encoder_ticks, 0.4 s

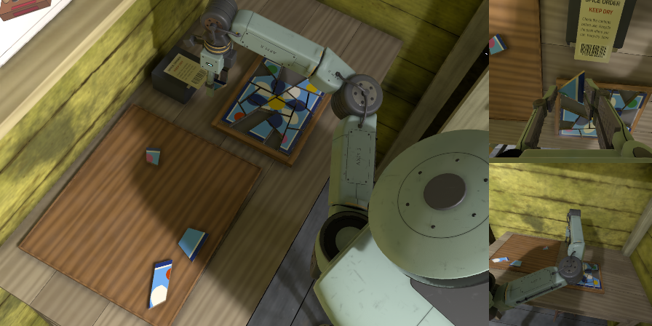R joints 57 108 -79 80 -74 103 5, 764 -142 143, 0 0 -100, 37 -93 0, 45. Torso joints 562. Base. Camera 172 477 1267, 29 -39 -87, -70 -71 9
2701,3273,1151,2964,1209,3226,2106,45,562,0,0,2048

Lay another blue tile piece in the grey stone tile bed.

2749,3258,1148,2879,1171,3239,1538,40,562,0,0,2048
